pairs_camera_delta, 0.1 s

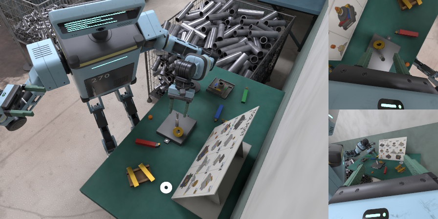R -472 -31 882, 100 7 2, -4 76 -65, 110. L 62 14 1107, -14 89 43, -95 -25 21, 59. Base. Camera 1003, -1 -64 -76

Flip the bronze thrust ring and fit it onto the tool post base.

R: position x=+0 y=+0 z=+0 | L: position x=+1 y=+18 z=+3 rotation rx=+8.6 ry=-0.1 rz=-4.0 grip=+4 | base forward=+0 left=+0 turn_left=+0.0
